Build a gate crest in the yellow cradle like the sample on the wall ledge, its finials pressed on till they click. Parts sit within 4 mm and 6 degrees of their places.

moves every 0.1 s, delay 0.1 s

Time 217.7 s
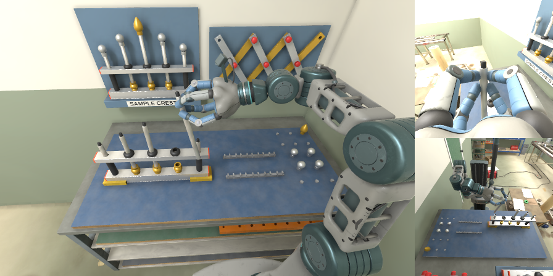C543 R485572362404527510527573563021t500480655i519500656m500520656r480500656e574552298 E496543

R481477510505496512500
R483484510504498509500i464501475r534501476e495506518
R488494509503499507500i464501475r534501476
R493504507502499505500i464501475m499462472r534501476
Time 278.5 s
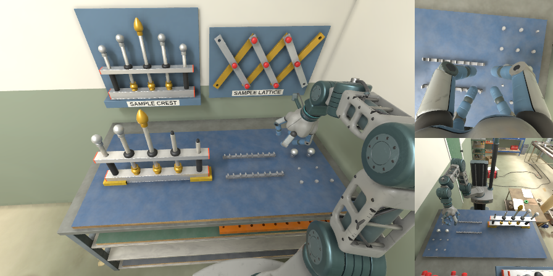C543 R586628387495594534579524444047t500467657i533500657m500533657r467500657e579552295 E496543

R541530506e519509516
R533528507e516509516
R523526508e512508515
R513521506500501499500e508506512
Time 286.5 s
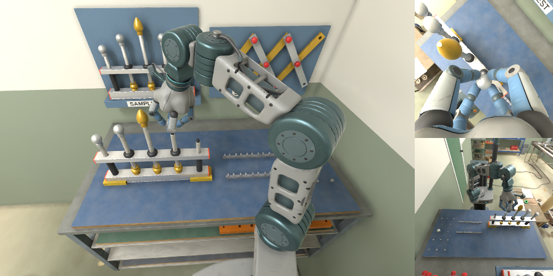C543 R473593367474594522596524512026t500478657i523500657m500523657r478500657e544551308 E496543

R500507500
R500507500
R500504500
hold
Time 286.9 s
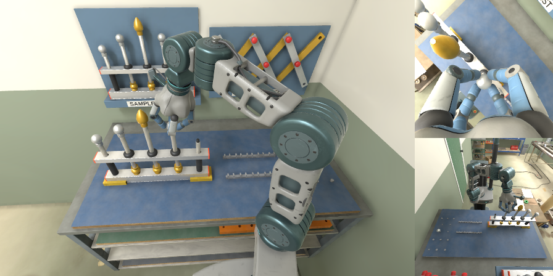C543 R473596367474594522596524512026t500478657i523500657m500523657r478500657e544551307 E496543

hold
R500503500t500518490i473501485m500471483r527501484
R500506500t500527483i462501474m500460471r539501473
R501509500i461501473m500459470r539501472
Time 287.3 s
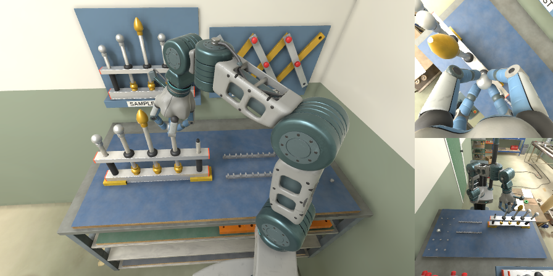C543 R473596367473594522596525512025t500479656i522500656m500523657r479500657e545551307 E496543

R501512500r539501473
R500514500i461501473r538501473
R499516501m500460472r539500473
R499517501
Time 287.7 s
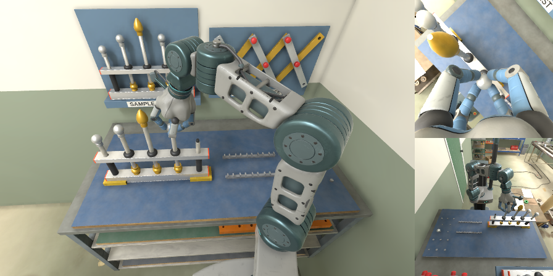C543 R473597367472593523596526512025t500479656i522500656m500522656r479500656e545551307 E496543

R500515501
R499508501
R499501501
R499500501
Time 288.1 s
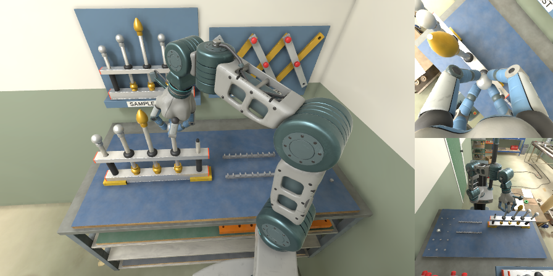C543 R473596367473593523596525512025t500479656i522500656m500522657r479500656e545551307 E496543

hold
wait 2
R500501500t500521489i469500481m500468481r531500481
R500500500t500507497i489500495m500488495r511500495
R501494499t500499500i501500500m500501500r499500500
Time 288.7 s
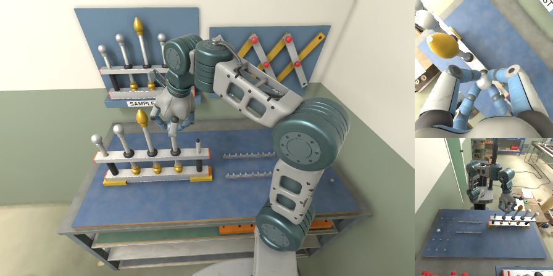C543 R474596367473594522596524512025t500479656i522500656m500523657r479500656e545551307 E496543

R501486499t500497500i503500500m500503500r497500500
R502478498t500495500i505500500m500505500r495500500
R504475497t500491500i508500500m500508499r491500500
R507479499500501500500m500507500
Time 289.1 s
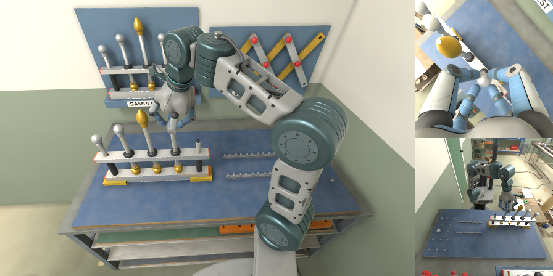C543 R474591366473594522596524512031t500475656i525500657m500526657r475500657e544551307 E496543

R512486501500502500500t500495501i505500501
R520495503499504500500
R529502507499506500500e521503499
R539509510499509501500e528503495
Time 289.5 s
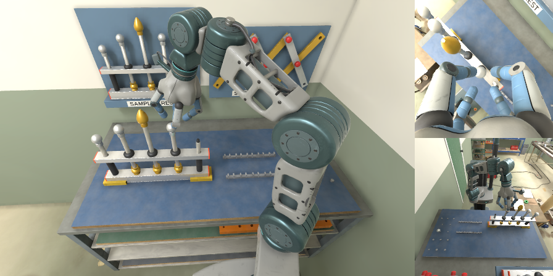C543 R480585367474594523597524509046t500468657i532500657m500532657r468500657e546551308 E496543

R547514512499512501500e530501489
R549518513499515501500
R549520514499517501500
R550521515498518501500
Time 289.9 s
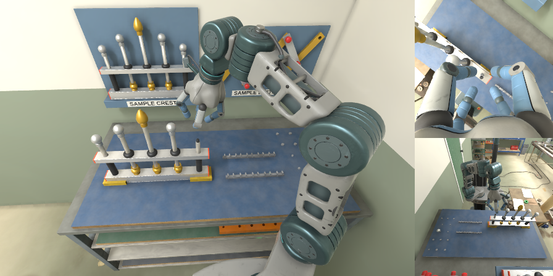C543 R500591372478594526596526489046t500468657i533500658m500532657r467500657e561552302 E496543

R551521515498519500500
R550522514499519500500
R548521513499519500500
R547521512499519500500
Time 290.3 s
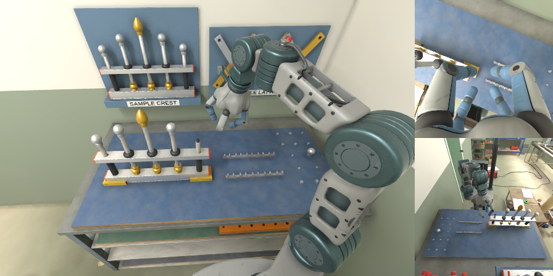C543 R519599378483594529590526466046t500468657i533500658m500532657r467500657e566551298 E496543

R547521513499519500500
R546522512499519499500
R548522511499520499500
R548522511500520499500
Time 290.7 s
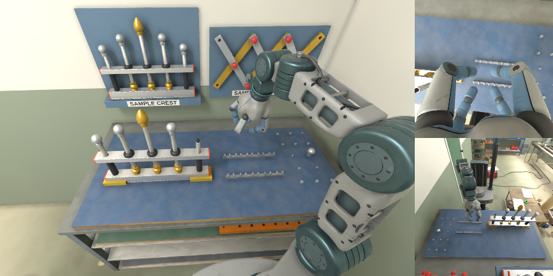C543 R539608383492595530577525442046t500468657i533500658m500532657r467500657e570551296 E496543

R549522511501519499500
R550522510501518498500
R551523510500518498500e508504507
R551523509500517498500e510505508
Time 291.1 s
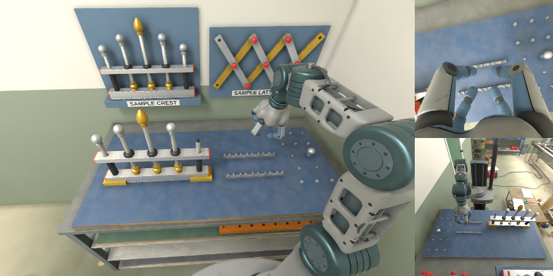C543 R560618388501595531558525423046t500468657i533500658m500532657r467500657e573552297 E496543

R551523508501515498500
R550522507502513498500
R550523506502512498500
R551523504501510498500
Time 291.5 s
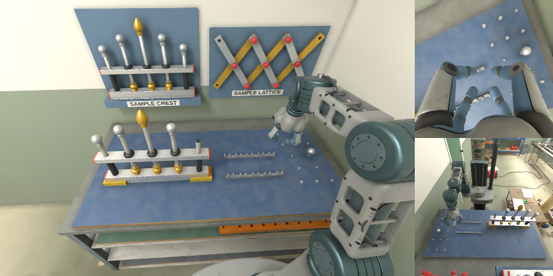C543 R582628391511595530540524412046t500468657i533500658m500532657r467500657e577554301 E496543

R551523504501507498500
R550522503
R549522501
R543519500
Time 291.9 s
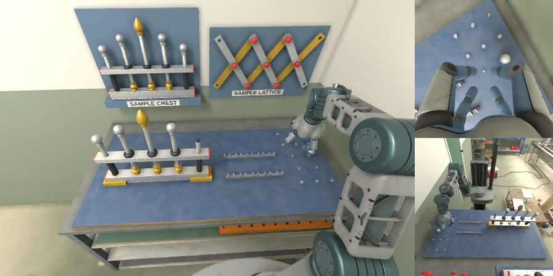C543 R607639393516594530531524408046t500468657i533500658m500532657r467500657e585558306 E496543

R534516500
R523513501
R514510500
R507505500
